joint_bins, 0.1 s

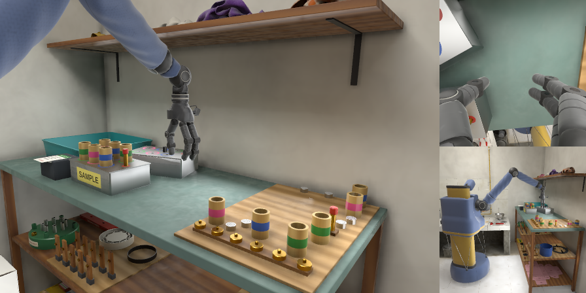R joints -11 143 -40 82 -38 58 -94, 490 -948 136, 0 -1 -100, -98 -19 0, 83, tips 0 -59 177, 15 48 177, -15 44 175. Torso joints 391. Base. Camera -522 -526 372, 85 -49 -19, -50 -87 2

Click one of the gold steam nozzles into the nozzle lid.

139 128 122 137 125 122 134 107 128 130 128 128 125 123 128 125 125 128 128 128 128
